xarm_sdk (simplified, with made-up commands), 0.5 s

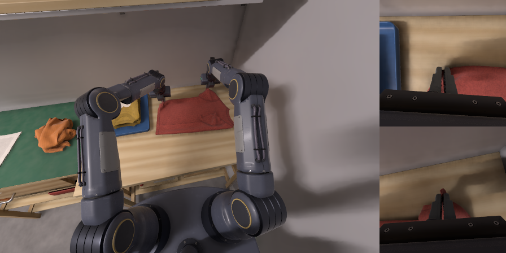R 754 -234 865, 47 -3 -88, -6 -100 0, 4. L 706 56 836, 38 -2 -92, -6 -100 0, 5. Base. Head -9 54. Camera 47 -11 1452, 57 -9 -82, -15 -99 0
right.set_servo_cartesian([753.5, -234.4, 865.4, 179.7, -28.0, -3.2])
right.set_gripper_position(28)
left.set_servo_cartesian([706.2, 56.3, 836.2, 179.8, -22.5, -3.3])
left.set_gripper_position(36)
base.move(0.0, 0.0, 0.0)
head.move(-8.5, 54.4)

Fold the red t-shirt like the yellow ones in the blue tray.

right.set_servo_cartesian([719.6, -232.5, 895.6, 180.0, -30.0, -3.3])
right.set_gripper_position(44)
left.set_servo_cartesian([692.4, 57.9, 848.4, 179.9, -25.5, -3.3])
left.set_gripper_position(46)
base.move(0.1, -0.2, 0.0)
head.move(-8.7, 54.3)
